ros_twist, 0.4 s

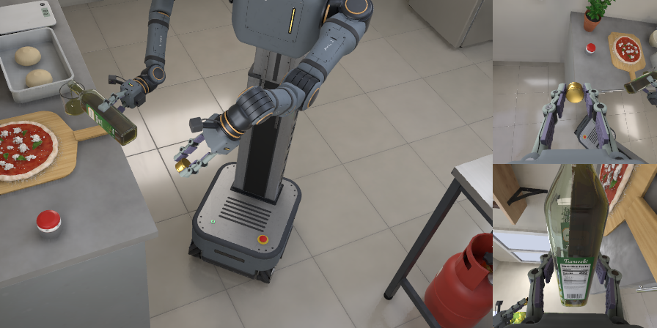R 426 -407 112, 97 -23 -2, -3 -6 -100, 61. L 700 -27 361, 30 -55 -78, -72 -66 20, 31. Camera 1473 291 1337, -64 -15 -75, -33 94 10

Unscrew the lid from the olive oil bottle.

right_twist: {linear: {x: 0.000, y: 0.000, z: 0.000}, angular: {x: 0.00, y: 0.00, z: 0.00}}
right_gripper: {position: 0.051}
left_twist: {linear: {x: 0.000, y: 0.000, z: 0.000}, angular: {x: 0.00, y: 0.00, z: 0.00}}
left_gripper: {position: 0.000}
